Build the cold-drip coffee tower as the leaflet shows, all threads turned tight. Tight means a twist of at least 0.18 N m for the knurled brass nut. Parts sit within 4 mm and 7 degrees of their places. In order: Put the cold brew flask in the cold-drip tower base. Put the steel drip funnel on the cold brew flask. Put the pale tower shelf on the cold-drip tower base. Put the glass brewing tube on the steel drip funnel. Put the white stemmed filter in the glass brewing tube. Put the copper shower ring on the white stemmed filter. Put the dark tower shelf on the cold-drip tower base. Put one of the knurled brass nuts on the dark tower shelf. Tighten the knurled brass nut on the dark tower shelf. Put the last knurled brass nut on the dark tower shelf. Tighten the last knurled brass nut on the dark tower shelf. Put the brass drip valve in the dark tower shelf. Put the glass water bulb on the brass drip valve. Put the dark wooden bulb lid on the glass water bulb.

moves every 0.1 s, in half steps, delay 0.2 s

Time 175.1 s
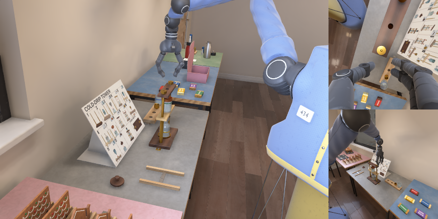C524 R508604604501600499400501494042t500467677i515532678m485532678e611492633

R484580586
R485584584503502503500
R484586586503504503500
R484586586
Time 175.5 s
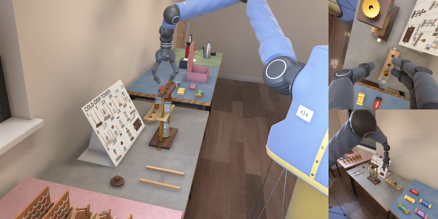C524 R504621623501600499400501496043t500467677i515532678m485532678e606499637

R483586583502502501500
R484586582
R484586580
R486580570503502503500
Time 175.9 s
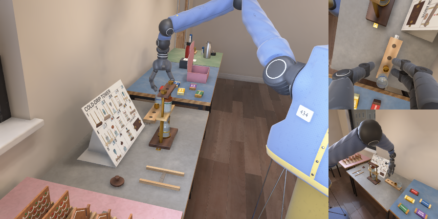C524 R500637639501600499400501498043t500467677i515532678m485532678e602506640

R490570554
R495552536
R498532521502500501500
R501514509
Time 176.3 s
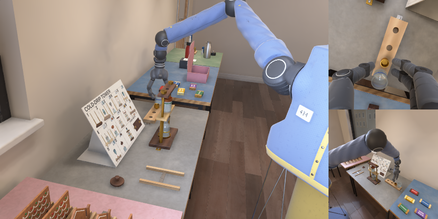C524 R497656655500600499400500499043t500467677i515532678m485532678e594517644

hold
hold
hold
hold
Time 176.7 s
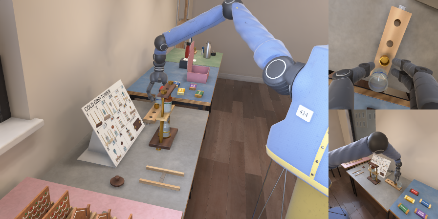C524 R497660657501600500400501499043t500467677i515532678m485532678e593518644

hold
R501498498
R500508496
R500520496
R500534496
R501538498t500505500i500496500m500496500
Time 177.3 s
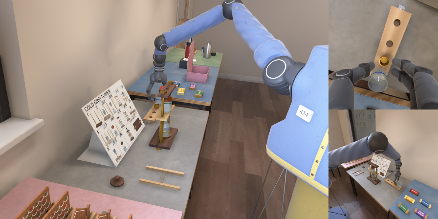C524 R496661657500600500400500499043t500467677i515532678m485532678e592519644

R503532499t500511500i500488500m500489500
R503522499t500504499i500497500m500497500
R503508499t500503500i500498500m500498500
Rt500501500i500499500m500499500
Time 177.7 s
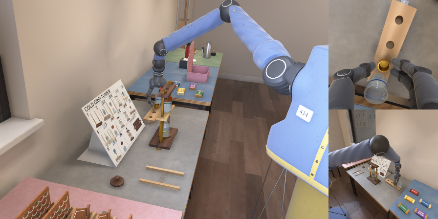C524 R496669656501600500400501499031t500473677i515526678m485526678e590523646

Rt500507499i500494499m500495499
Rt500511497i500491498m500491498
Rt500501500i500499500m500499500
Rt500504499i500498500m500496499
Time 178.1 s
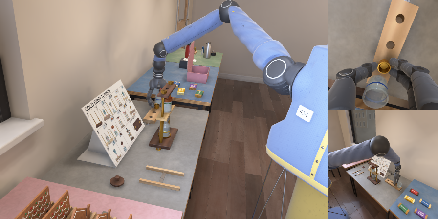C524 R496670656500600500400500499028t500475677i515525678m485525678e590523646

Rt500507498i500496499m500493498
Rt500508497i500495498
R503494499t500509497i500494498m500492498
R500484500
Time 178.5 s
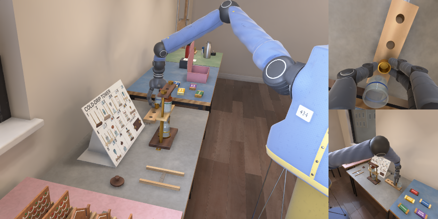C524 R496670656500600500400500499024t500477676i515523678m485525678e590523646

R500468500m500491498
R503450499
R502436494
R504430484500498500500t500510497i500493498m500491497
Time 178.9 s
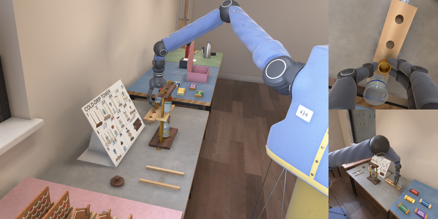C524 R496667656500600500400500499024t500477676i515522678m485524678e590522645

R503426469500496500500t500511497m500490497
R503418448500492500500t500512496i500492498m500489497e510462485
R503412431500490500500m500489496
R503412420500488500500
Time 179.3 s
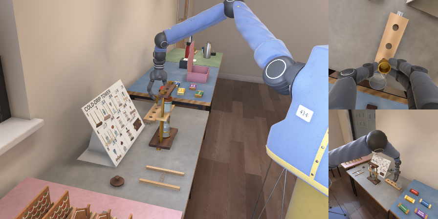C524 R496652652500600500400500497023t500477676i515522678m485524678e596512642

R505414416498488499500
R505416414498486499500
R504416412498486499500
R505418410498486499500
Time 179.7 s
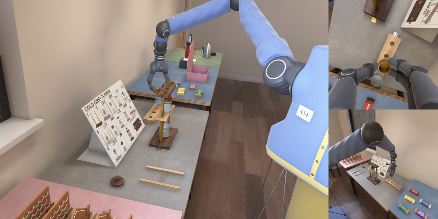C524 R497636637500600501401500489023t500477676i515522678m485524678e599506639

R505418410499488497500
R505418410498486499500e494466476
R505420410498486499500
R508420407498486499500
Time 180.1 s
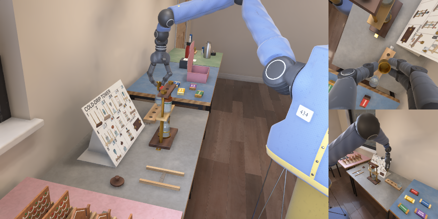C524 R497617616500600501402500478023t500477676i515522678m485524678e601496634

R511424404498486499500
R518436402498488499500
R526448399498488499500
R533468408498490499500e498488489
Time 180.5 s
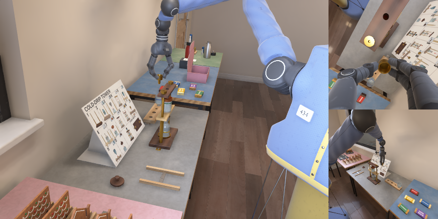C524 R499601597500600501405500469023t500477676i515522678m485524678e602488629

R535484419496492499500e498496495
R531498441496494499500e497504503
R521506463e495510507
R511504483498498499500
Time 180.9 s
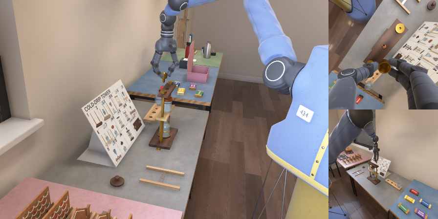C524 R505596579500600501407500462023t500477676i515522678m485524678e602486627

R505500493
hold
hold
hold
